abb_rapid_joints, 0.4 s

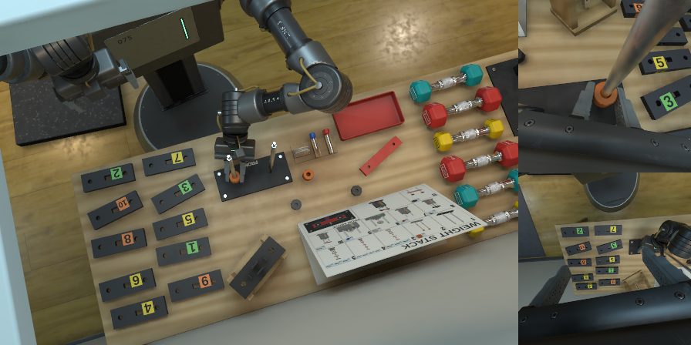R joints 156 23 -88 116 -84 67 -172, 287 -135 492, 0 0 -100, 0 100 0, 110. L joints 98 10 -120 130 -59 -57 -6, 480 42 84, 62 -33 -71, -48 -88 -1, 31. Torso joints 696. Base. Camera 703 11 1311, -16 8 -98, 42 91 0
T_ROB_R: MoveAbsJ [156.3,22.9,-88.4,116.1,-83.8,66.7,-171.7], vmax, fine, tool0;
T_ROB_R: g_MoveTo 110.0;
T_ROB_L: MoveAbsJ [97.7,10.3,-119.7,130.1,-58.8,-56.6,-6.4], vmax, fine, tool0;
T_ROB_L: g_MoveTo 30.8;
Set_torso [696.0];
Set_base [0.0,0.0,0.0];

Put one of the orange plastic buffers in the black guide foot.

T_ROB_R: MoveAbsJ [156.2,23.0,-88.3,116.2,-83.7,66.7,-171.5], vmax, fine, tool0;
T_ROB_L: MoveAbsJ [88.2,14.2,-120.2,125.2,-48.4,-62.2,-23.3], vmax, fine, tool0;
T_ROB_L: g_MoveTo 0.4;
